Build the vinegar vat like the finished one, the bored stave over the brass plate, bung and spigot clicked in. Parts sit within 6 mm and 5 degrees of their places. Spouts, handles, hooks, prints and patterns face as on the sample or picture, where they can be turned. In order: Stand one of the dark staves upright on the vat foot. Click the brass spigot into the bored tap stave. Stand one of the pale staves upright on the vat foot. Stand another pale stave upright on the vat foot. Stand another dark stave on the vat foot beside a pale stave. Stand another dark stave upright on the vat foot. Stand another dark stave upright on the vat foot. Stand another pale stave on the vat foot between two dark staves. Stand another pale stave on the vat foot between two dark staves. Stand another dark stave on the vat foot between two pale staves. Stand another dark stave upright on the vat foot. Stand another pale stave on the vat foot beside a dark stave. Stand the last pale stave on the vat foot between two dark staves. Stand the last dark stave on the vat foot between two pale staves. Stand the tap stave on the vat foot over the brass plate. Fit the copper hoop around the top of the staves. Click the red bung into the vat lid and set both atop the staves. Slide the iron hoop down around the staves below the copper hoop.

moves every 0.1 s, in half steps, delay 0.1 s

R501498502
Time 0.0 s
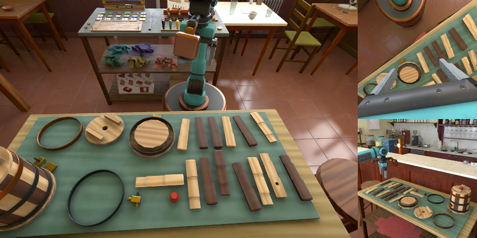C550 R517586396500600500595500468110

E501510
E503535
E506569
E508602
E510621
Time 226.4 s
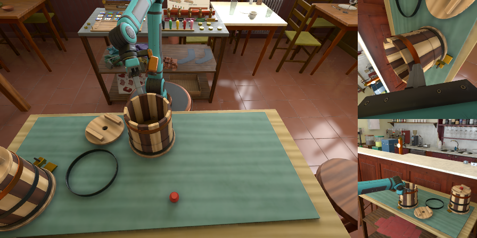C550 R464616381530570435471572563000

hold
hold
R499492508
R496486514
R491474525
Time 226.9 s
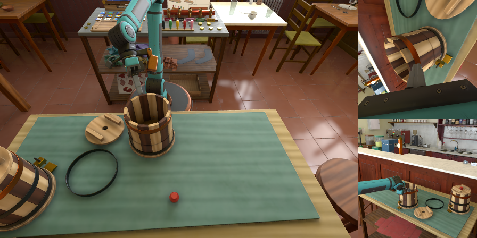C550 R464615381530570435472572563000

R487464529500500500540
R491454516503502503540
R496448494506504505540
R511446461511506509524
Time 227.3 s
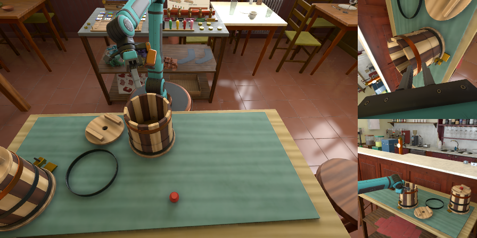C550 R462610385529570435471571564034

R521448435514510513500
R530454406519512517500
R538460388520514520500
R545470374523518523500
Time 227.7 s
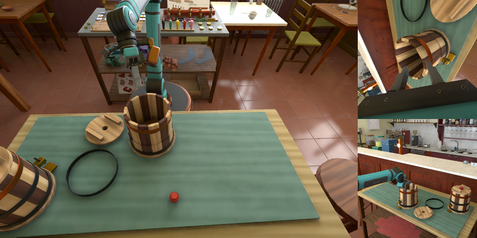C550 R465603375521577439470564571047

R550480365523520523500
R552488361524524525500
R555498360525524529500
R556508361525526531500
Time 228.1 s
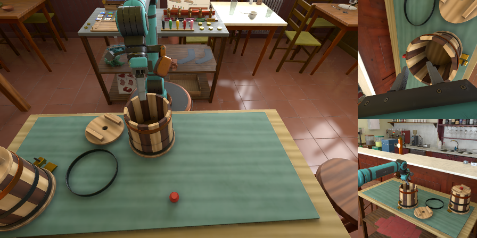C550 R472600355505586449471551581047

R556516363527528533500
R555528364525530533500
R555540368526530533500
R553556376526530534500
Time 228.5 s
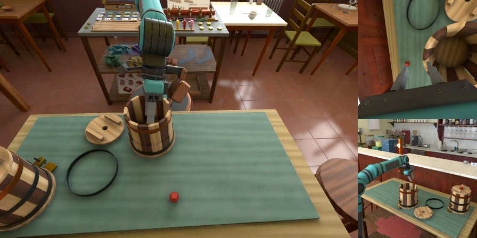C550 R480603334484591462476534591047

R551568383525530533500
R550580390525530534500
R548590395522530533500
R545598402522528530500
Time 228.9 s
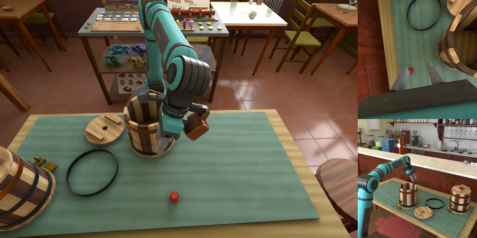C550 R488613316464591479487518598047

R544606407521526529500
R542608415520524526500
R539610422517522523500
R534606435513518520500
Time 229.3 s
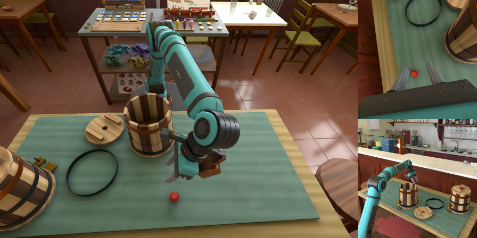C550 R495629301449586494498506600047

R528598448510514516500
R517582466
R509564484504504506500
R502544494
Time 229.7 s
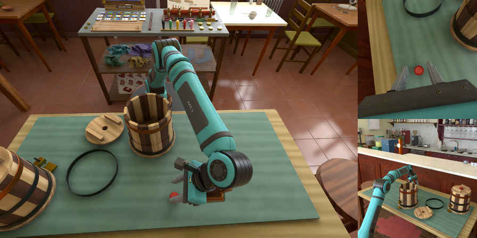C550 R500644293442581503506500600047

R500528500
hold
hold
hold
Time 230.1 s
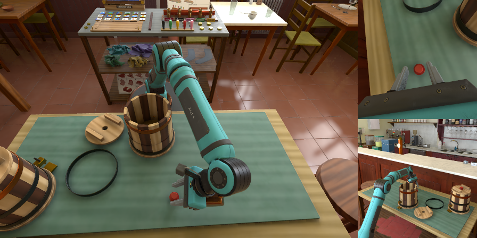C550 R500649292441581504506500600047

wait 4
R496496502
hold
hold
R498512504
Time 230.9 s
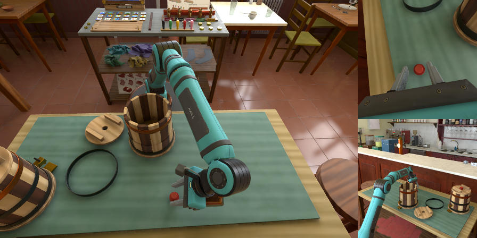C550 R499649292441581504506500600047

R498526504
R498538504
R498542504
R498538504
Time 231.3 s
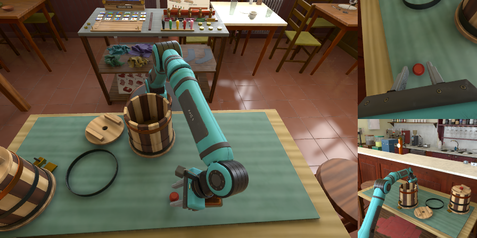C550 R499653293441581504506500600047

R498532504
R500522502
R500514502
hold
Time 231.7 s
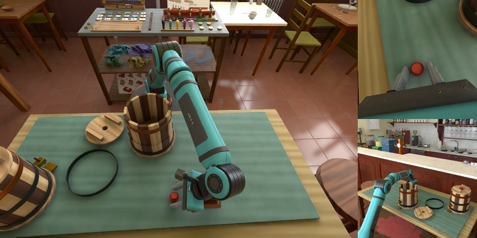C550 R499659293441581504506500600047

hold
hold
R498496502500500500460
R498496502500500500460
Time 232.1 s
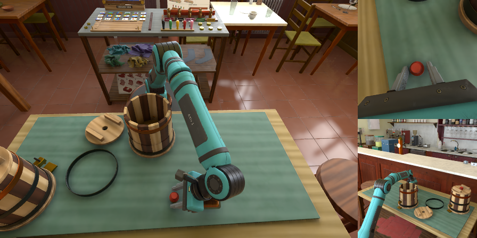C550 R499659293441581504506500600047

R498496502500500500461
hold
R498492502
R498486502
R498472502
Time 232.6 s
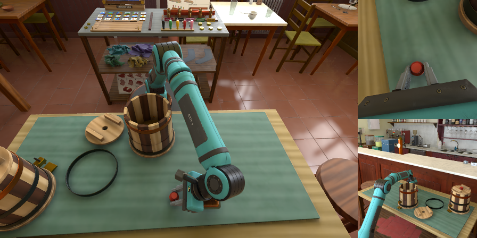C550 R499659293441581504506499600032

R500456504
R505448510498502494500
R515452523493504484500
R528466540490506473500
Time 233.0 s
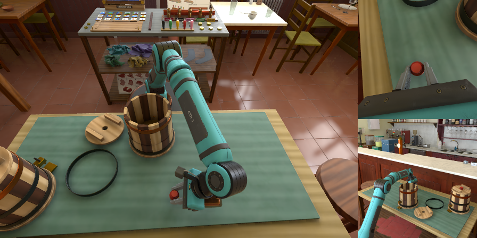C550 R499655293442581504506500600032

R542480557487508461500
R553490572487510453500
R563498583486512449500
R569502594485512447500
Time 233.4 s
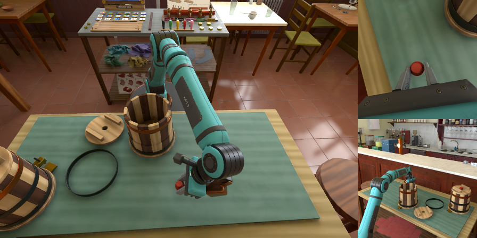C550 R506651301458591500511504599032

R576506602484512447500
R580506610483514446500
R581506615484514446500
R580504620484514446500
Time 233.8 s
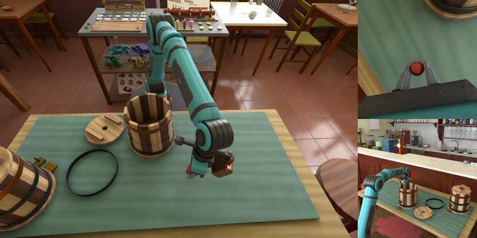C550 R517652316483598494519509598032

R579500625483514446500
R576498626484514446500
R570494629482514447500
R561492628483514447500
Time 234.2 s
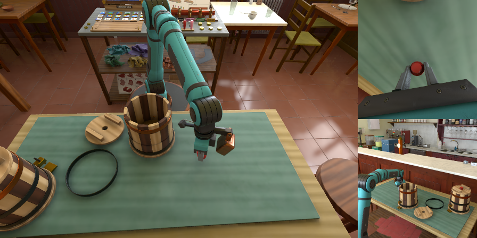C550 R529653333510599486528511595032

R554488628483514447500
R547486626484514448500
R541484623485514448500
R537484621484514448500
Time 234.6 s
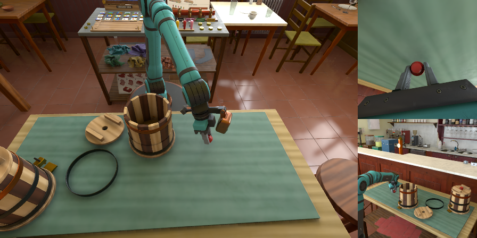C550 R537652352534591476538510592032

R534486616484516448500
R530488609483516448500
R529492600484516450500
R523500587486516451500
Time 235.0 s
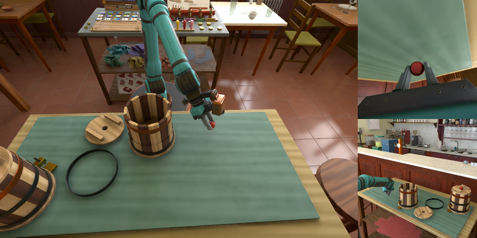C550 R543650369554577465547506588032

R520508573487514457500
R512522553490512467500
R506534534
R501540516
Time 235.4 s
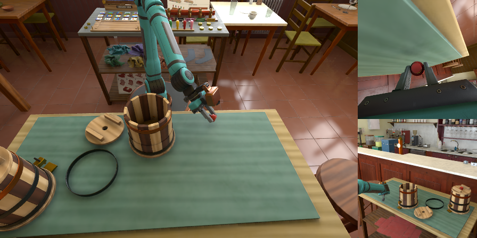C550 R546652380566561457554501584032

R500536507
R499526503
R499514503
R499506503
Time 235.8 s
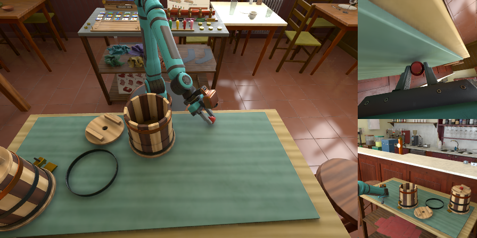C550 R546657381567559455555500583032

hold
hold
hold
R499498503500500500510
R499498503499500498509
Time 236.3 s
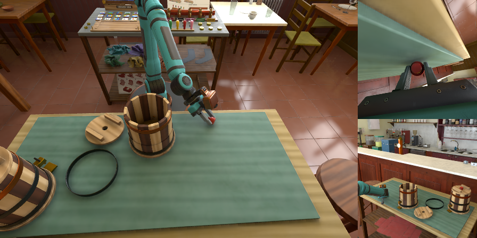C550 R546658381567559455555500583032

hold
hold
R498496501501500502500
R499496503504500507500
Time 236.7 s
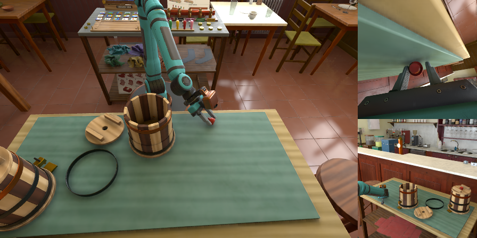C550 R546658381568558455555500583041

R499496503509500513500
R501498502515500523500
R501498502521500532500
R498498501526500540500
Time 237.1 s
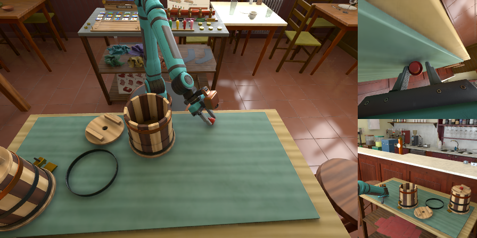C550 R546658381565562457555500583041

R497496499529500543500
R496498501528502546500
R496498501528502546500
R496498501528502546500
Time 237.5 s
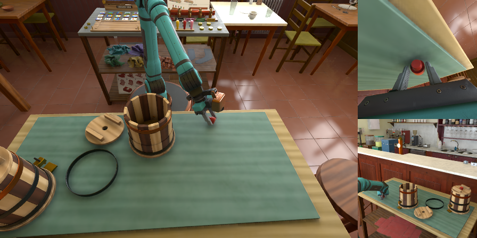C550 R547658381550581468554499584041

R496496501530500545500
R496498501530500545500
R496498501530500545500
R497498502528500546500
